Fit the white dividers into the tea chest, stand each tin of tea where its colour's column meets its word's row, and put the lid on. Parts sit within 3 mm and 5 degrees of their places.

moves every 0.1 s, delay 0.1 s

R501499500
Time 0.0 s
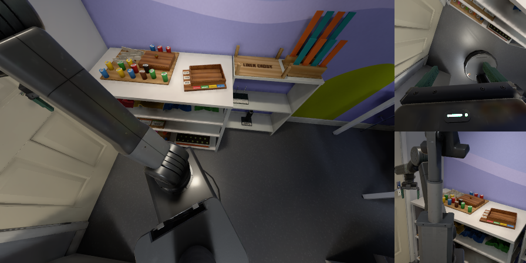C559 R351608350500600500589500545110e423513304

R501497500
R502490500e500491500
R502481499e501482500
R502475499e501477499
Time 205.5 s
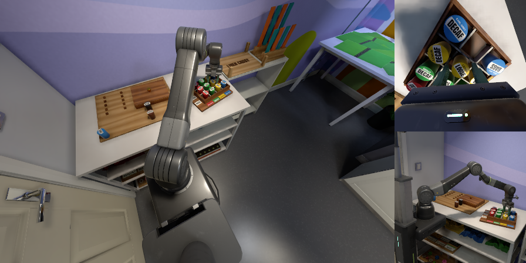C559 R520664456501600500599499489058e487561380

hold
R500492498
R499484498
R494478495
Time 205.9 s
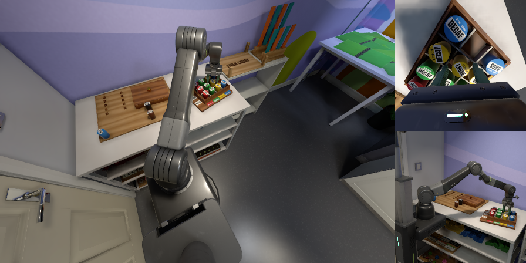C559 R520662455501600500599499489058e487560380

R487477490
R473482482
R461490475
R455496471
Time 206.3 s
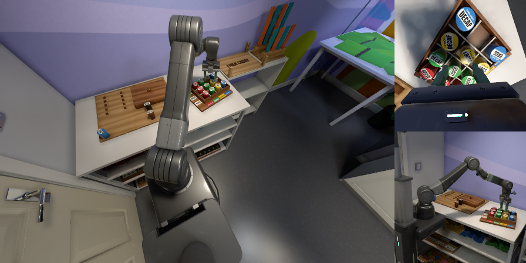C559 R509654449501600500599499489058e481548374

R454498470
R454499470500500501500
R454499470
R454499469
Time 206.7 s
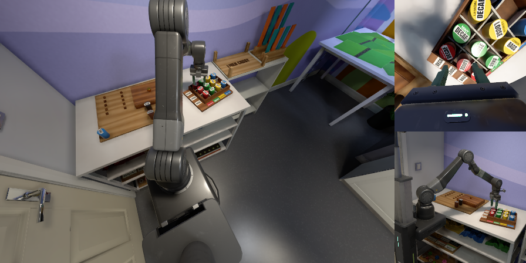C559 R493654438501600500599499489058e473539368

R454499469
R454499470
R454499470
R453499470
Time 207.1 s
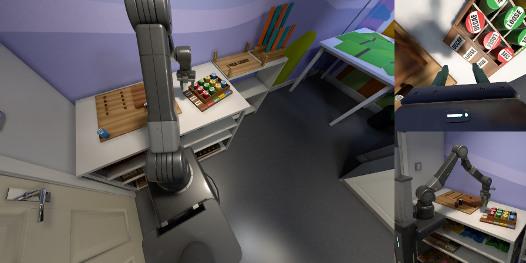C559 R473654425501600500599499489058e463531360

R454500470
R454500470
R454499470
R454499470
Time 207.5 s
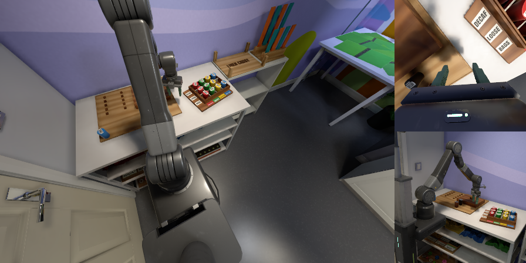C559 R451654411501600500599499489058e450525351

R454499470
R454500470
R454499470
R455499470
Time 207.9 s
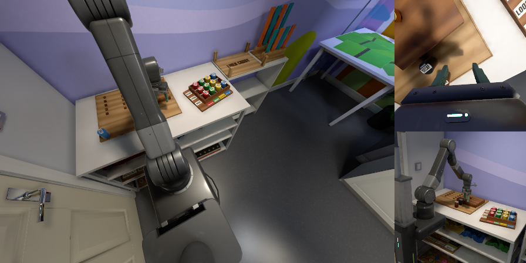C559 R434654400501600500599499489058e442522345

R455500470
R454500470
R454499470
R455499470
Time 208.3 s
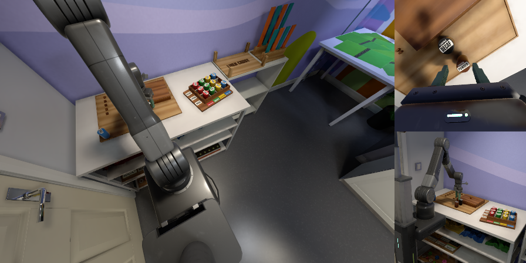C559 R414654387501600500599499489058e433521337

R455499471
R455499471
R455500470
R455500470
